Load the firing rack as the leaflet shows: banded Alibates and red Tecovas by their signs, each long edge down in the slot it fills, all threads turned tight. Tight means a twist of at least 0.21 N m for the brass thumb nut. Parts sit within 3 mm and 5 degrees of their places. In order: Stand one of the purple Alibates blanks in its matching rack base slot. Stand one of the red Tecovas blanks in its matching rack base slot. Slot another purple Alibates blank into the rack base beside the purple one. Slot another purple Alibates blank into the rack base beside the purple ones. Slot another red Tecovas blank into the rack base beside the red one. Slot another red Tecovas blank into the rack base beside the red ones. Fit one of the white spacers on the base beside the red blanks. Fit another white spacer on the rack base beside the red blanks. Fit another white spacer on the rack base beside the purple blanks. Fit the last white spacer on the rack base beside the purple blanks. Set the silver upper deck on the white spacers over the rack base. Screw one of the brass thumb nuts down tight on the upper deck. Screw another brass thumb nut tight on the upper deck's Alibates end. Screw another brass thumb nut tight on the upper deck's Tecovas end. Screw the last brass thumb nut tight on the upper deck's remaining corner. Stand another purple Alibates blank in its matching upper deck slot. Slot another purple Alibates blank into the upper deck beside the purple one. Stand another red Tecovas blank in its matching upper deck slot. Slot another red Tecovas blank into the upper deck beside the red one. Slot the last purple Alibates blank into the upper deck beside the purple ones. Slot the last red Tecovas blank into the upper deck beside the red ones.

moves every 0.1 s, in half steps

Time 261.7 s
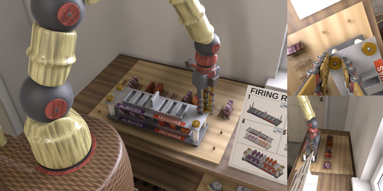C539 R541706480500600499419500442026e492550445

R493496501503612499500
R494496503503612499500
R494496503503612499500
R495496504503614499500
R495496504500606500510
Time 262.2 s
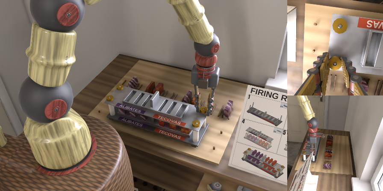C539 R541706480500600500409500541026e492551445

R496496503500566500500
R496496503503524499500
hold
hold
hold
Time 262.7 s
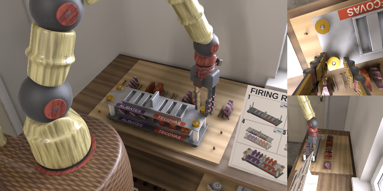C539 R540706481500600500425500566036e492550445

R499496497500492500500
R498496499498454499500
R497496498498412499500
R497496498500390500500
R497496498500386500500
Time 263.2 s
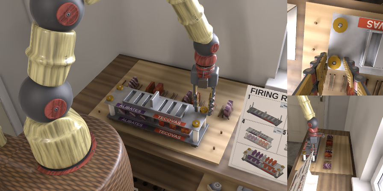C539 R540706480500600500402500518036e492550445

R497496498500388500500
R497498498498388499500
R499498497498386499500
R498496499500386500500
R498496499500388500500
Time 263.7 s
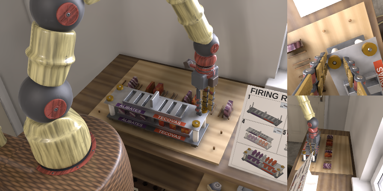C539 R540706480501600500435500424036e492550445

R499496497500388500500
R499496497498386499500
R498496499498386499500
R497496501498388499500
R498498499500388500500
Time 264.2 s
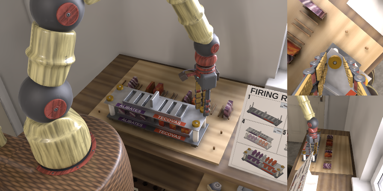C539 R541706480501600500533500406036e492550445

R498496499500388500500
R498496499498388499500
R497496501498386499500
R497498501500386500500
R498498499500388500500
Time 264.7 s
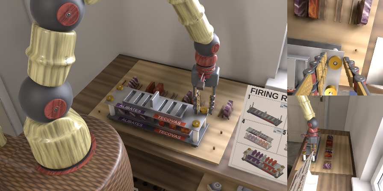C539 R541706480500600500598500481036e492551445

R498496499498388499500
R497496501498386499500
R497496501500386500500
R496496500500388500500
R497496498500388500500
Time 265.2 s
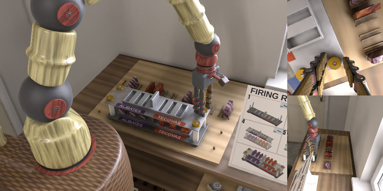C539 R541706481500600500566500575036e492551445

R496496500498386499500
R496498500498386499463
R496496500500388500500
R497496498500396500500
R499496497500434500500
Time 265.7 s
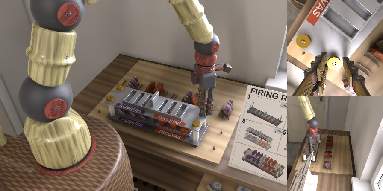C539 R540706481500600499470501595032e492550445

R498498499500474500500
hold
hold
R499496502501548498500
R499496502503594499500
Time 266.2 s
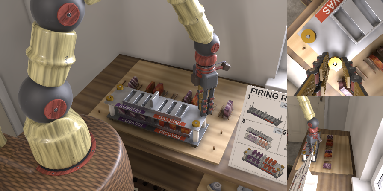C539 R540706480500600499471501596027e492551445

R499496502503614499500
R499496502503614499500
R499496502501616498500
R500496500502616501500
R500496500502614501500
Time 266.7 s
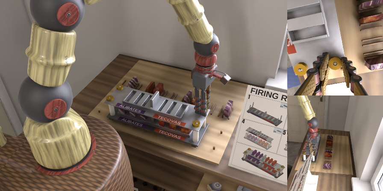C539 R541707480500600499568500574027e492551445

R498496499501614498500
R498496499501614498500
R498496499501614498500
R497496496501614498500
R497496496503614499500
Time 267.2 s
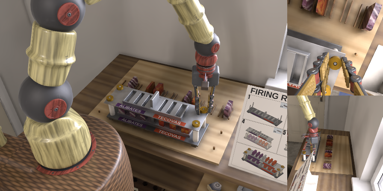C539 R541707480500600499598500478026e492551445

R497496496501614498500
R496496495501612498500
R495496497500612500500
R495496497500614500500
R495496497500614500500
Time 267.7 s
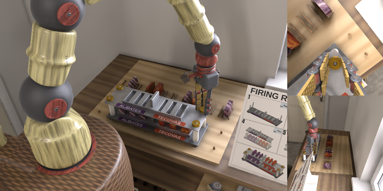C539 R541707480500600500530500405026e492551445

R495496497500612500500
R492496498500612500500
R492496498500614500500
R494496499503614499500
R493496501503612499500
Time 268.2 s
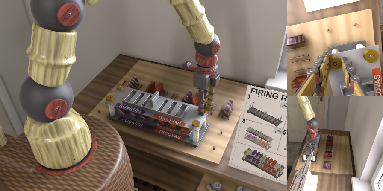C539 R541707480500600499433500426026e492551445

R493496501502612501500
R493496501502614501500
R493496501503614499500
R495496502501612498500
R495496502501612498500
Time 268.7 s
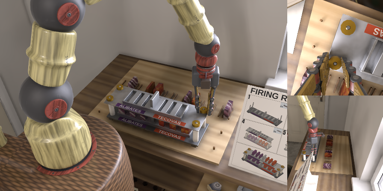C539 R541707480500600499402500521026e492551445

R495496502503606499510
R496496503501568498500
hold
hold
hold
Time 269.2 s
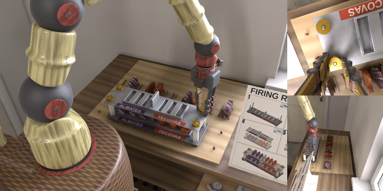C539 R541707480500600499425501566029e492551445

hold
R497496498
hold
R497496498502492501500
R498496499500454500500
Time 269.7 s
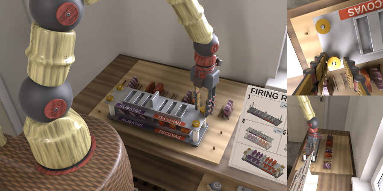C539 R540707481500600500423500564036e492551445

R498496499500412500500
R497498498500392500500
R497498498500388500500
R497496498498386499500
R498496499498386499500
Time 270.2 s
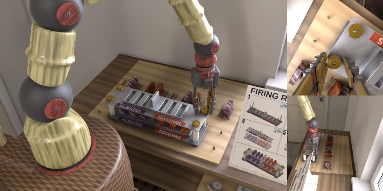C539 R540707480500600500403500476036e492551445

R498496499500388500500
R499496497500388500500
R499496497500388500500
R498496499500386500500
R498496499498386499500
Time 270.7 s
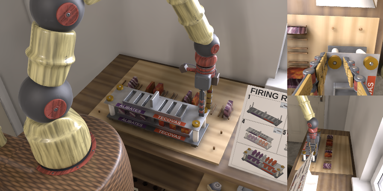C539 R541707480500600500471500404036e492551445

R498496499498388499500
R498498499500388500500
R498498499500386500500
R498496499498386499500
R498496499498388499500
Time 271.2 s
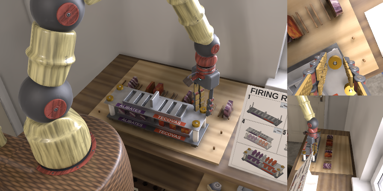C539 R541707480500600500568500427036e492551445

R497496501500388500500
R497496501500388500500
R498496499500386500500
R498496499498386499500
R497496501498388499500
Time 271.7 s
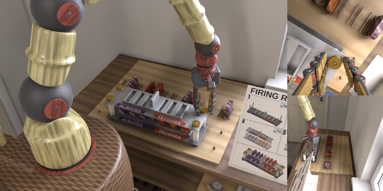C539 R541707480500600500597500522036e492551445

R497496501500388500500
R496498500500386500500
R497498498500386500500
R496496500500388500500
R497496501500388500463
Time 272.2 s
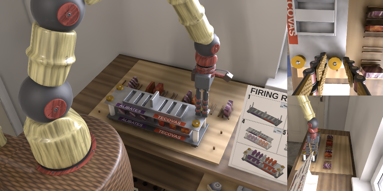C539 R541707481500600500530500595036e492551445

R496496500500388500500
R497496498501394498500
R497496498501432498500
hold
hold
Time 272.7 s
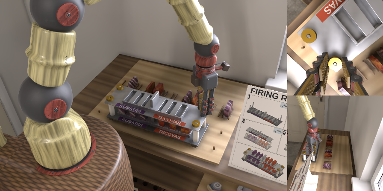C539 R540707480500600500460500592028e492551445

hold
R499496502500548500500
R499496502500594500500
R499496502500612500500
R499496502501614498500
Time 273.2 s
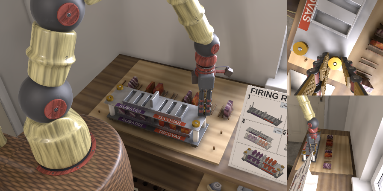C539 R541707480500600500511500599027e492551445

R499496502501616498500
R498496499500616500500
R498496499502616501500
R498496499503616499500
R498496499501614498500
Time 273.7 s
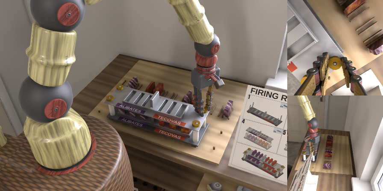C539 R541707480500600500592500539027e492551445

R497496498500612500500
R497496498502614501500
R497496498503614499500
R497496498500614500500
R495496497500612500500
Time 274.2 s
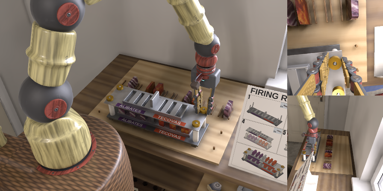C539 R541707480500600500580499440027e492551445

R495496497500612500500
R495496497502614501500
R494496499502614501500
R494496499502614501500
R494496499502612501500
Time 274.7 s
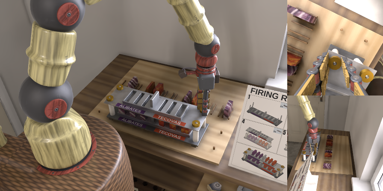C539 R541707480500600499488500401027e492551445

R494496499502612501500
R493496501501614498500
R493496501501614498500
R495496502502614501500
R495496502503614502500
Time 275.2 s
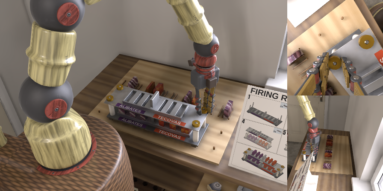C539 R541707480501600499408500460027e492551445

R496496500503612499500
R495496502501612498500
R495496502501614498500
R495496502502606501510
R496496500502566501500
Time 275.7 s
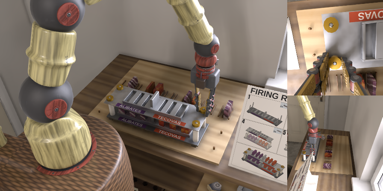C539 R541707480500600499418500557026e492551445

R496496500500526500500
hold
hold
hold
R498496499501492498500
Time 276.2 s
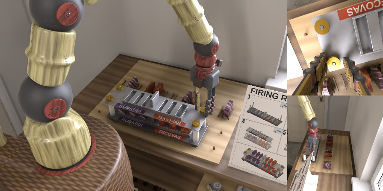C539 R540707481500600499425501566037e492551445

R498496499500452500500
R497496498500410500500
R498498499500392500500
R497498498500388500500
R498496499500386500500
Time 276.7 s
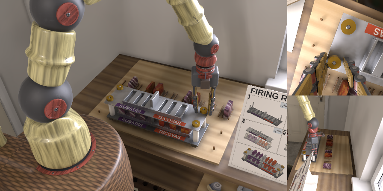C539 R540707480500600500400500498037e492551445

R497496496500386500500
R499496497500388500500
R498496499498388499500
R498496499498388499500
R498496499500386500500
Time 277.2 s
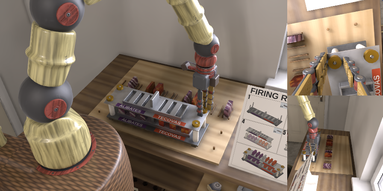C539 R540707480500600499451500413037e492551445

R498496499500386500500
R498496499500388500500
R498496499500388500500
R498498499498386499500
R498498499498386499500
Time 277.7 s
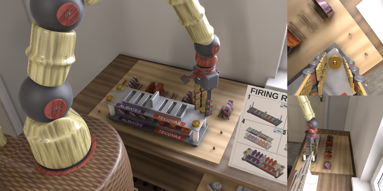C539 R541707480500600500551500414037e492551445

R498496499500388500500
R498496499500388500500
R498496499500388500500
R497496501498386499500
R497496501498386499500
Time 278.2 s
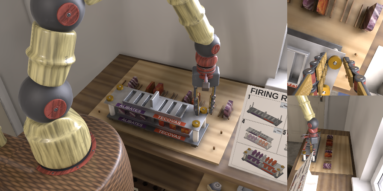C539 R541707480500600500600500501037e492551445

R497496501500388500500
R497498501500388500500
R498498499500386500500
R496496500500386500500
R497496498500388500500
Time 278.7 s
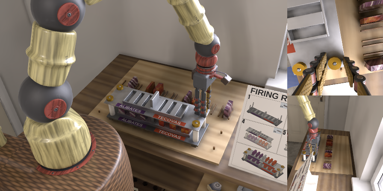C539 R541707481500600500549500587037e492551445

R496496500501388498463
R496496500501388498500
R497496498498394499500
R498496499498432499500
hold
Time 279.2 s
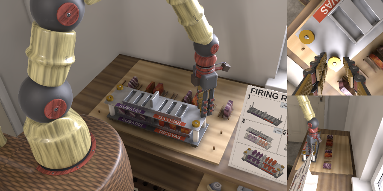C539 R540707481501600499462501592035e492551445

hold
hold
hold
R497496501
hold
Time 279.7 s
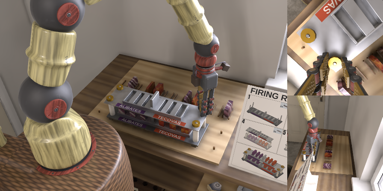C539 R541707480501600499461501592026e492551445

hold
R497496501502540501500
R497496501502582501500
R497496501502600501500
R497496501503602499500
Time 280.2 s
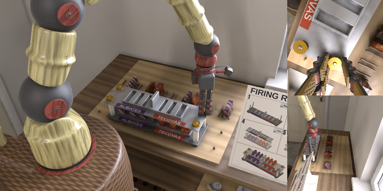C539 R541707480500600499506501600026e492551445

R497496501503602499500
R497496501503602499500
R498496499503602499500
R498496499503602499500
R498496499503602499500
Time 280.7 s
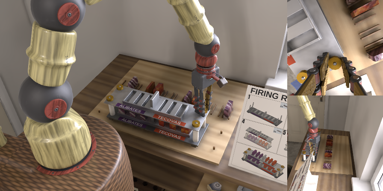C539 R541707480500600499584500555026e492551445

R497496498501600498500
R497496498501592498500
R497496498501582498500
R497496498501576498500
R497496498501576498500
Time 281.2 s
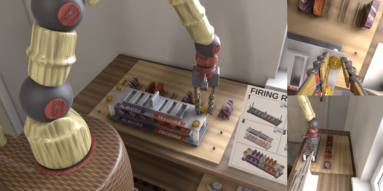C539 R541707480500600499597500477026e492551445

R497496498501576498500
R496496500501576498500
R496496500500576500500
R494496499500576500500
R494496499500576500500
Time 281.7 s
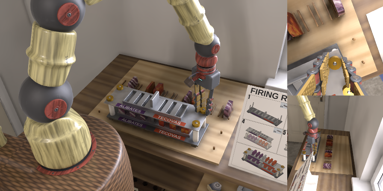C539 R541707480500600499559499419026e492551445

R494496499500576500500
R494496499500576500500
R494496499501576498500
R494496499503578499500
R496496500502578501500
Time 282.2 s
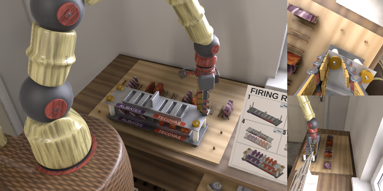C539 R541707480501600500494500400027e492551445

R496496500500578500500
R497496501500578500500
R498496499503578499500
R499496497501574498500
R497496498500550500500
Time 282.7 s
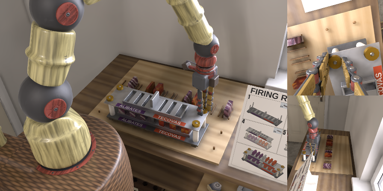C539 R540707480501600500432500426027e492551445

R497496498
hold
hold
R497496498500524500500
R497496498500544500500
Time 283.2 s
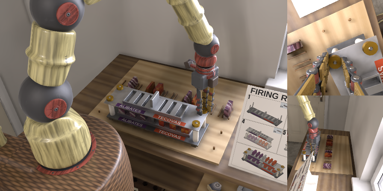C539 R540707481500600500423500436028e492551445

R497496498500552500500
R496496500501546498500
R496496500500530500500
hold
hold
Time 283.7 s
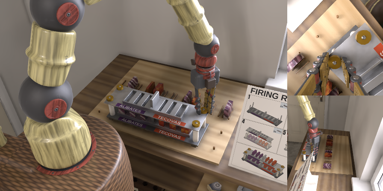C539 R540707480500600500407500463026e492551445

R497496498500502500512
hold
hold
hold
hold
hold
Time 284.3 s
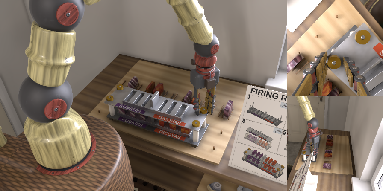C539 R540707480500600500407500463039e492551445

hold
hold
R498470499501498498500
R499444502501494498491
R511436509500474500500
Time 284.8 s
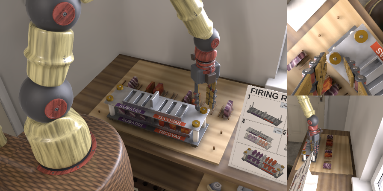C539 R541700481501600500408501460038e489548443

R519452515499450502500
R528476523500434500500
R532496525500428500500
R533508523500426500500
R531514522500426500500
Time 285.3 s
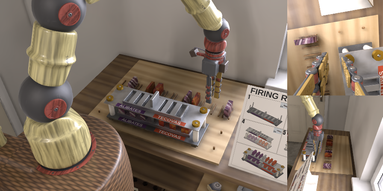C539 R549698487500600500450500414030e492549445

R529516521500426500500
R528514523501424498500
R530514524501424498500
R528516523501426498500
R531518522500426500500
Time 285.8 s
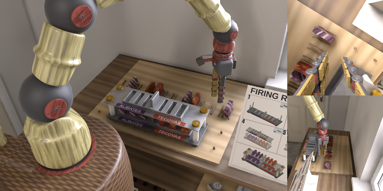C539 R558703493499600499516500401030e498557450

R531516522501426498500
R530516524501426498500
R528518523501426498500
R528522523501428498500
R529526521501432498500
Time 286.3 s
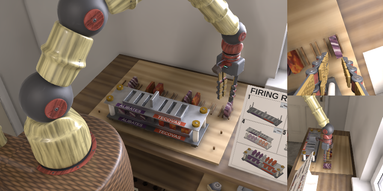C539 R567709500500600500575500433030e504566454

R522532517500444500500
R515534511500460500500
R504520505501480498500
R500502500
hold
